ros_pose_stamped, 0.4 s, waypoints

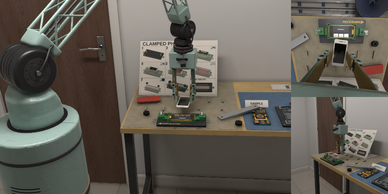R 598 -461 75, 1 0 -100, 12 99 0, 56. Base. Camera -931 -530 801, 89 15 -42, 14 -99 -6
pose: {position: {x: 0.5985, y: -0.4607, z: 0.0753}, orientation: {x: 0.060, y: 0.998, z: -0.001, w: 0.004}}
gripper: {position: 0.0564}
base: {forward: 0.0000, left: 0.0000, turn_left: 0.000}

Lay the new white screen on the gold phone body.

pose: {position: {x: 0.5618, y: -0.4577, z: 0.0753}, orientation: {x: 0.386, y: 0.922, z: 0.001, w: -0.002}}
gripper: {position: 0.0480}
base: {forward: 0.0001, left: -0.0001, turn_left: 0.000}
